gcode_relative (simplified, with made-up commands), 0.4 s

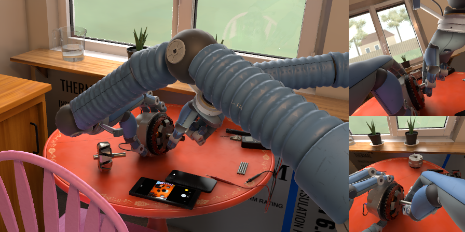R 807 279 61, 26 47 -84, 63 -74 -22, 0, tips 27 65 196, 35 85 201, 11 72 101, -18 69 90. L 860 341 88, 22 -61 -76, -59 53 -60, 129, tips 23 -2 197, 36 -160 200, 6 -153 200, -23 -150 193. Camera -305 768 671, 84 -37 -39, -38 -92 5

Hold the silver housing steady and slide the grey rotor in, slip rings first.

T1 G91 G1 X-0.6 Y0.6 Z0.3 A0.0 B0.3 C-0.1 S0.0
T2 G91 G1 X0.0 Y0.1 Z0.0 A-0.2 B0.2 C0.0 S113.7
